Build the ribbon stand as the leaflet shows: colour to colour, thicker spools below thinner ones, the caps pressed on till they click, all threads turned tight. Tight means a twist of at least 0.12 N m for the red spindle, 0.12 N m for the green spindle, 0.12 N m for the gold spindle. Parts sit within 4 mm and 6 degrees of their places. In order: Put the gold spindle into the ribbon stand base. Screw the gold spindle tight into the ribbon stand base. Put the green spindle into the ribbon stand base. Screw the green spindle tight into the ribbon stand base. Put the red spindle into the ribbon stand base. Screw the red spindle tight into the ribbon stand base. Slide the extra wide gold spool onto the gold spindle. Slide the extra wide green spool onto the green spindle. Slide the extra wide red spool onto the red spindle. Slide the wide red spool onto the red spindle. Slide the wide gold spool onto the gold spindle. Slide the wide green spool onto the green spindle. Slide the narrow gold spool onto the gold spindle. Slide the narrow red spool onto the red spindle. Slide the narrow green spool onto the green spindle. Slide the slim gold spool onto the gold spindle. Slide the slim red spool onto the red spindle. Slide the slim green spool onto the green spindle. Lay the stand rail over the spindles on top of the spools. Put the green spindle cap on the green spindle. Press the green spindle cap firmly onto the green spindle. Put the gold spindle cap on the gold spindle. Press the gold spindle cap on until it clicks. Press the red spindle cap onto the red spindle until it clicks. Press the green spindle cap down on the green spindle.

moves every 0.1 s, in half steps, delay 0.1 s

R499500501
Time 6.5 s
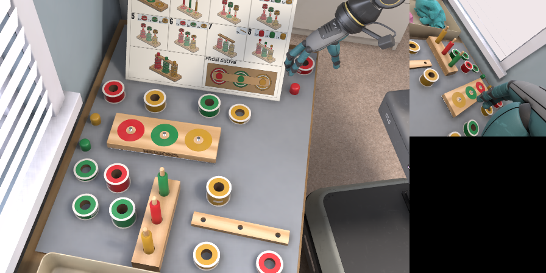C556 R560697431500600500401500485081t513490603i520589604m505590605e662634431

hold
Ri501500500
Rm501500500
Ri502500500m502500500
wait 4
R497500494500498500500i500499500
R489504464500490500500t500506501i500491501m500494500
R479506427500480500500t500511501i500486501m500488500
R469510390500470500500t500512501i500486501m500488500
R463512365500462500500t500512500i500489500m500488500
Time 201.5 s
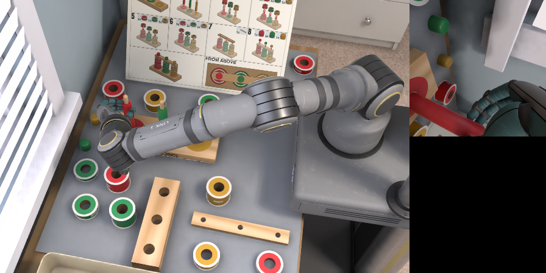C556 R458738433541552575413499549020t511522605i520553604m506555604e533677391

R509500498500448500500t501495500i500509501m500506500
R509500498500448500500t501497500m500504501
R510500499500454500500i500503501
R507500499499468499500t501501500
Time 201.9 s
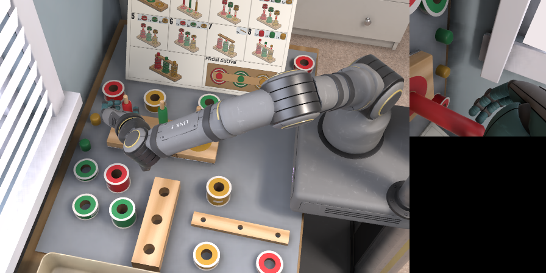C556 R459737433516551584402499520032t512517604i520562605m506561605e542666385

R504502502
hold
R500500503
hold
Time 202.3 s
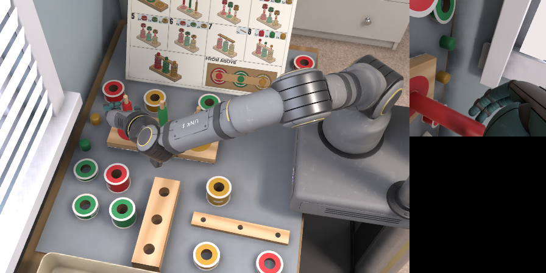C556 R459738433510551585401500512031t512518604i520561606m506561605e544665384

hold
Rt500504500i500494500m500495500
R500498503
Rt500504500i500494500m500495500
Rt500504500i500494500m500495500
R500500503500498500500i500494500m500495500
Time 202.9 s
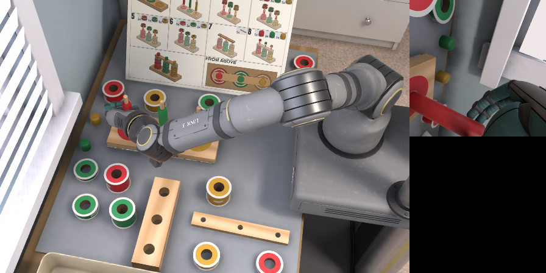C556 R459737433510552585401500512021t513522604i520555606m506555605e544665384

Rt500503501i500499500m500495500
Rt500504499i499496499m500497499
Rt502515495i498491496m499493496
Rt503525490i498485495m499488494
R500498503500504500500t503527488i498484494m499486493
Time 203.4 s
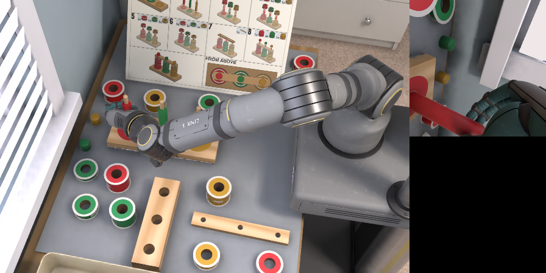C556 R459738433510551585401500512017t513524604i520553605m505553605e544665384

R497498503500516500500t503527489i498484494
R496498504500530500500
R494500503500542500500
R494500505500548500500t503527488
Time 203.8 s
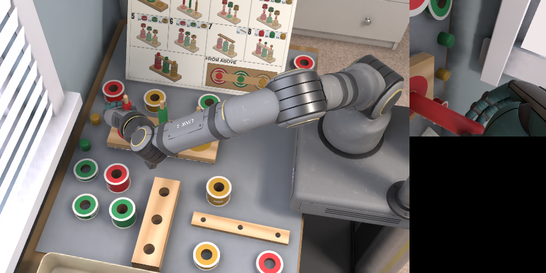C556 R459737433518551584402499522015t513524604i521551605m506552605e542666385

R496500504500548500500
R496498504499546499500
R498498504499534499500
Rt505529487i497488495m499488495
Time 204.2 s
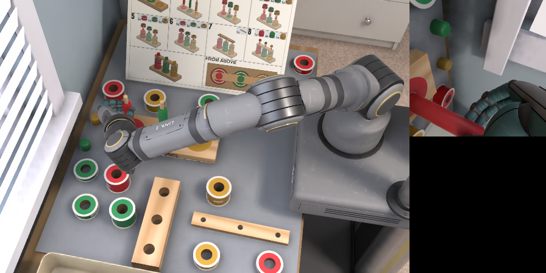C556 R458738433540552576411500546015t511523604i521549605m506552604e535675389

hold
hold
hold
R504500504t505522492i497491497m499491496
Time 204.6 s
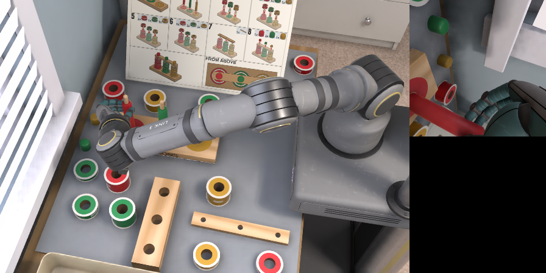C556 R458738433543552574414500551014t511524604i521549604m506552604e532678391

Rt501508498i499497499m499497499
Rt499499500i501500500m500500499
Rt499498500i501501500m500501500
R504500504t499497500i500501500m500501500
R504496504t499497500i500502500m500502500
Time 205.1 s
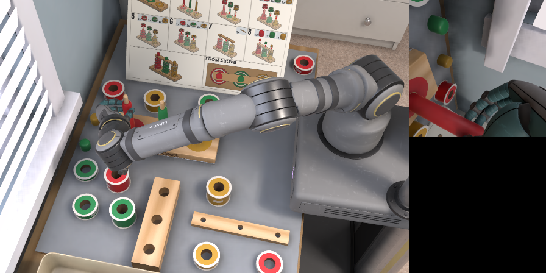C556 R458737433544552574414500551018t511522604i522551605m506554604e532678391

R503482503t500494500i500506500m500505500
R503464503t501491500i501513500m500512500
R501436501t501488500i499519499m499517500
R501412501496496504500t501485500i498520500m499518500
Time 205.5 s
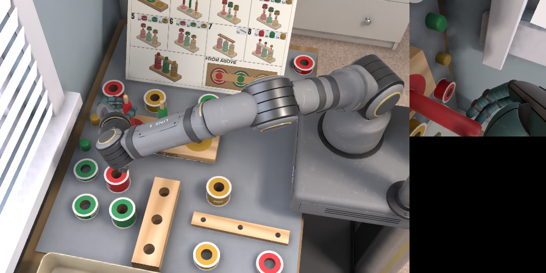C556 R459734433544552574414500551033t512515604i522560605m506562605e533675391

R501384499481488512500t501483500i498518500m499518500
R504364496464480520500t501485500i498512501m500514500
R508354485451472523500
R511354471445470523500i500504500m500504500
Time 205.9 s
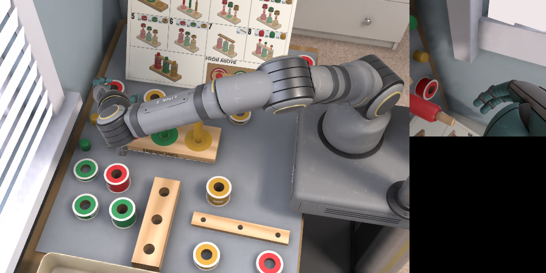C556 R458716432535563569411500545073t513497605i520582605m505582605e543657395

R518370446444468522500i500502500
R526394422443468520500
R539444401441468519500
R551492393440468515500
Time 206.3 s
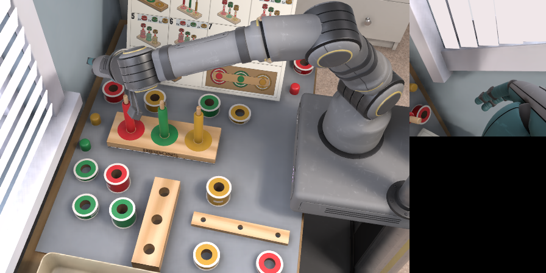C556 R461696422514586550404500527078t513494604i520585606m505585605e559641404

R562538396440470512500
R570568408437470509500
R577590424436468504500
R579598438438468503500
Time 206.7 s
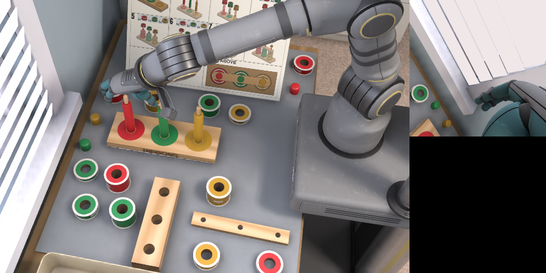C556 R469700406503597524401500512078t513494604i520585606m505585605e569636410

R570588458446474501500
R556574473456480500500
R547564484465484497500
R543560488468484497500
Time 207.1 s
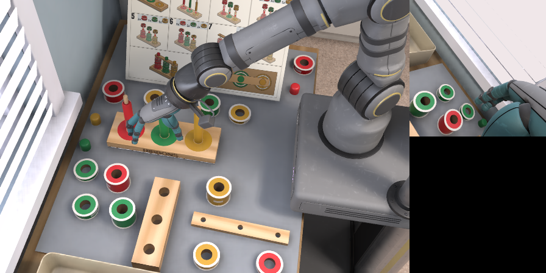C556 R482716396501599490400500494078t513494604i520585606m505585605e577634416

R543558490469486496500
R543556493469486496500
R543556493469484496500
R546558493466482496500
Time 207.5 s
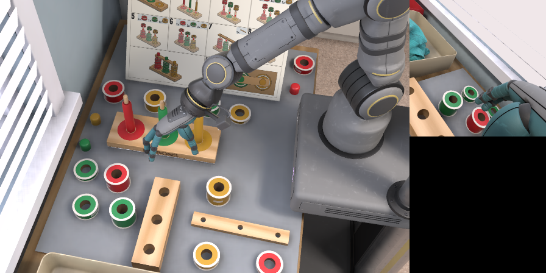C556 R489725394504597475401501486078t513494604i520585606m505585605e576634417

R558574495458478493500
R572588499451476491500
R579594506448474488500
R577590510450474487500
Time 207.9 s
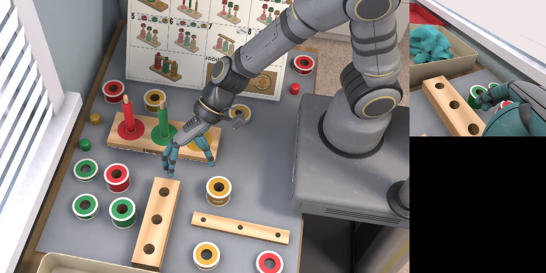C556 R501739392515587452404501473078t513494604i520585606m505585605e563638419

R567574511458478487500
R553556511468484489500
R534532507480490494500
hold
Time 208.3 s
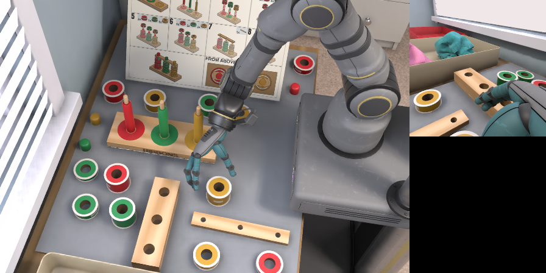C556 R512750393527572436408500461078t513494604i520585606m505585605e548646423

hold
hold
hold
R499522501t500503500i500498500m500497500
R497542500t500509500i500492500m500491500
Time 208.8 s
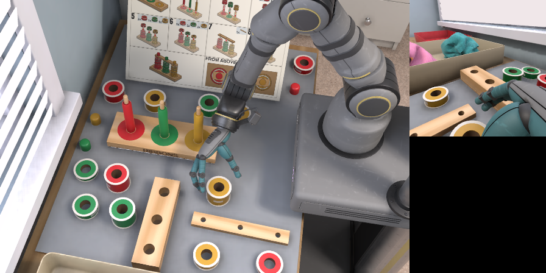C556 R513751393528571435408500460078t513494604i520585606m505585605e547648423

R497554500t500512500i500489500m500487500
R497550500501500499500t500511500i500490499m500488500
R499536501t500511500i500490500m500488500
R499524501t500506500i500490500m500495500
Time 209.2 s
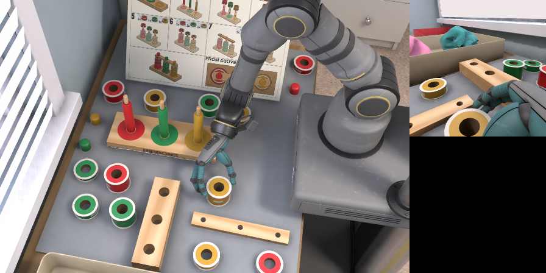C556 R513759393529571435408500460054t513506605i520573605m505572605e540654424

R501512501500500500500t499504500i500499500m500499500
R501508501t498510500i499499500m500498500
Rt498515499i499496500m500495499
Rt499515499i499494500m500494499
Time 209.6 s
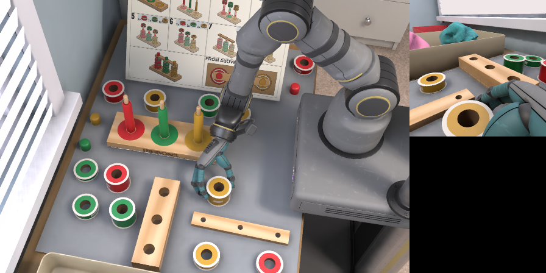C556 R513761393529571435408500460053t514507605i520572605m506572605e539655424

Ri499493500m499493499
Rt498514499
hold
R500498500m500493499e498500491
R500486500
R501468501
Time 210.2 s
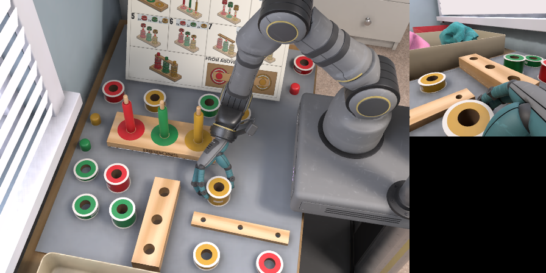C556 R513761393529571435408501460052t513507605i520572606m505571605e539655423

R504442510500498500500
R508422520500496500500
R511406536500494500500
R512396549500494500500
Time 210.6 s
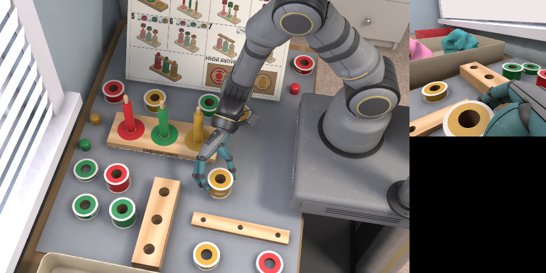C556 R514750396530571436409500458052t512507605i520571606m505571605e548646423

R510388564499492499500
R504384575499492499500
R495382583499492499500t502514499i500494500
R484384588500492500500
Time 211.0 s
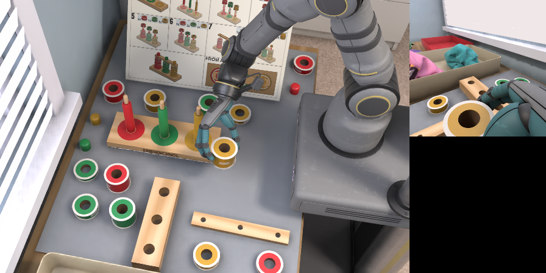C556 R515731407532571437411500455052t512507605i520571606m505571605e562638425

R469390591500492500500
R454402592499492499500
R439436584499492499500
R430474572499492499500
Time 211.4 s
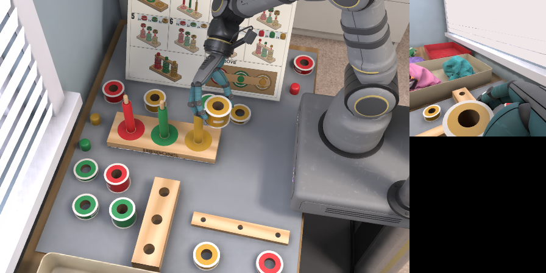C556 R508715422535571438413500451052t513507605i520571606m506571605e564638427

R444512549
R465534527500496500500
R485532511
hold
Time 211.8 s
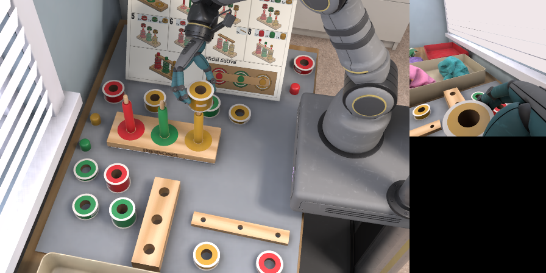C556 R501718428537570439414501448052t513507605i520571606m506571605e554643430

hold
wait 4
R499500499
hold
hold
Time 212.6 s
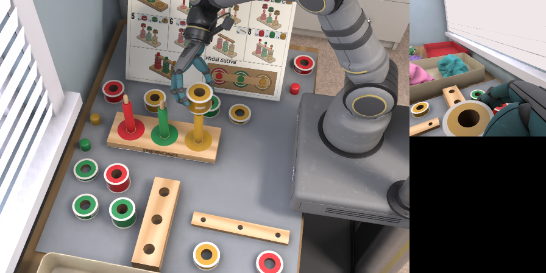C556 R501719428537571440414500448052t513507605i520571606m506571605e554643430

hold
hold
R500510500499500499500
R497522500499500496500
R497536500
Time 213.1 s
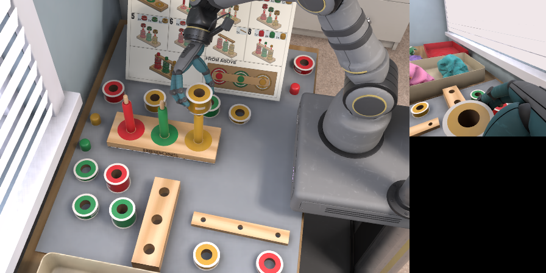C556 R501720428537570439414501448052t513507605i520571606m506571605e553644430

R497542500
R500548500e473522503
R501552501
R501564501
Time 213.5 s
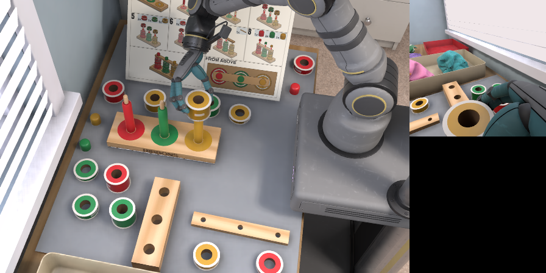C556 R501727427538570439414502448052t513507605i520571606m506571605e549647431

R499576501
R499584501
R499588501
R501588501
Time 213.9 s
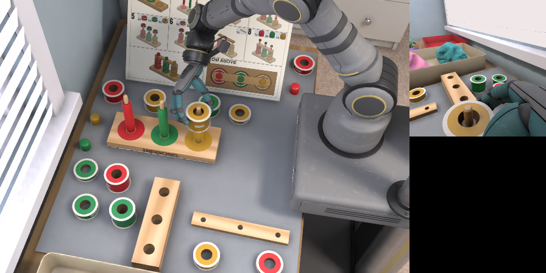C556 R500739427538570439414502448052t513507605i520571606m506571605e542654434

R501584501
R500568500
R500546500
R500524500
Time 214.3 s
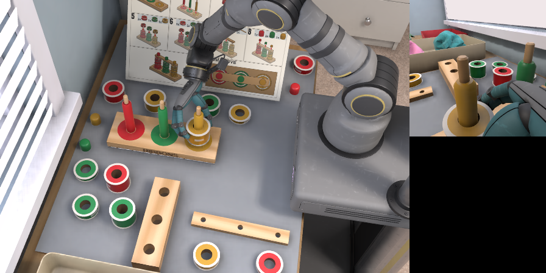C556 R500752427538569439414502448052t513507605i520571606m506571605e537661437

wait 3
Rt501507500i500497500m499496500
Rt499500500i499500500m500499500
Rt500499500i500501500m500501500
Rt500498500i500502500m500502500
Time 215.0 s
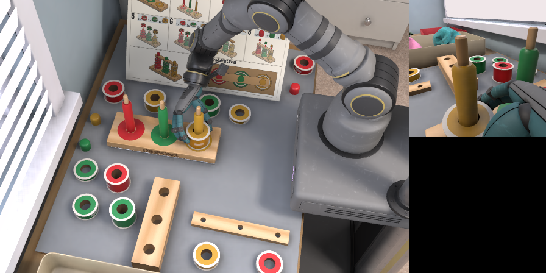C556 R500754428538570439414502448055t513506605i520573606m506573605e537661437

R500498500t500498500i500502500m500502500
R500494500t500497500i500503500m500503500
R500480500t500492500i500508500m500508500e505490490
R500460500t499490500i500508500m500511500e512476486
R500430500i500508500e526458481
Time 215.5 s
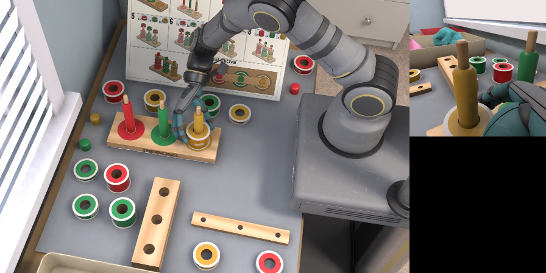C556 R500752427538570439414502448069t513498605i520580606m506580605e538660436

R500402500e542444478
R501374501e558434474
R500358497
R494366476500498500500
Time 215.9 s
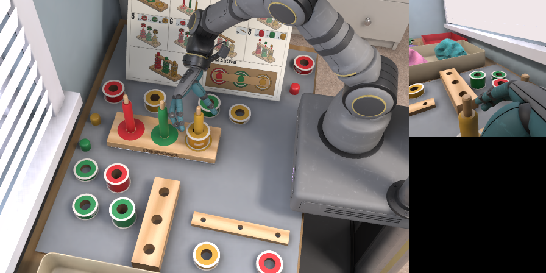C556 R500736428538570439414502449078t512494605i520585606m506585605e543652433

R485392448501496501500
R467446414504494504500
R450494386505494506500
R433534374508492506500
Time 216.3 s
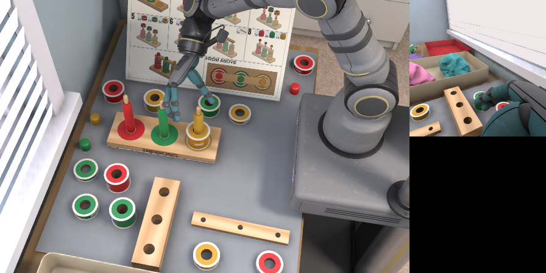C556 R496721416538572442416501446078t512494605i520585606m506585605e553643426

R425552374508492506500
R413562382510492507500
R406566389508494509500
R398572398508494509500e425570460
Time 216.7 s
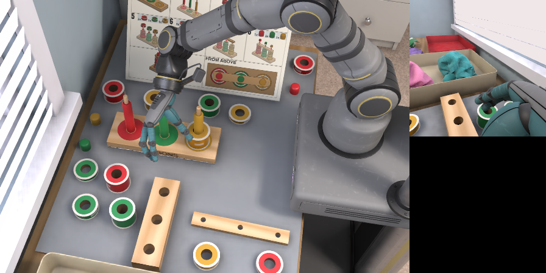C556 R485729398539576447418502442078t512494605i520584606m506585605e548647421

R393576408508494509500
R396580422508494509500
R404580437508494509500
R424574456
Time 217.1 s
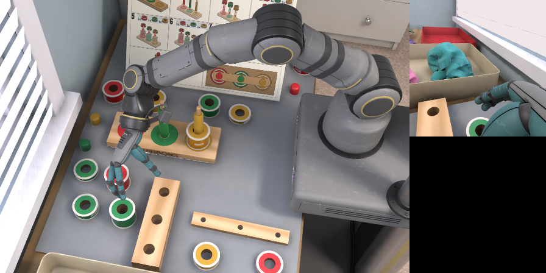C556 R466743382538580453421501439078t512494605i520584606m506585605e532664414

R449562474503498506500
R471540489501500504500
hold
R496506501
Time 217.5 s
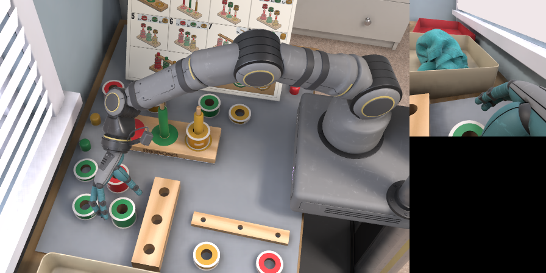C556 R459751378536581455422500438078t512494605i520584606m506585605e528673413

R500502503501500501500
hold
hold
R501520501t500504500i500496500m500494500
R501540501t500510500i500490500m500489500
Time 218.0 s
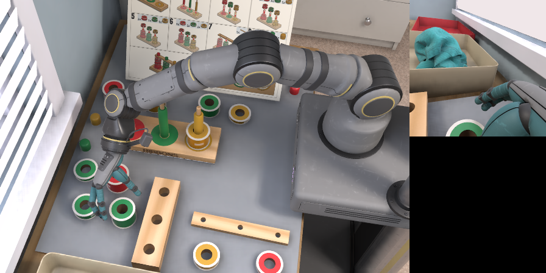C556 R459751378536582455422500438078t512495605i520584606m506585605e527674413

R500554503t500511500i500490500m500488500
R499550501t500509499i500491499m500488500
R499538501t500509499i500491499m500488500
R501524501t500501500i500490500m500498500
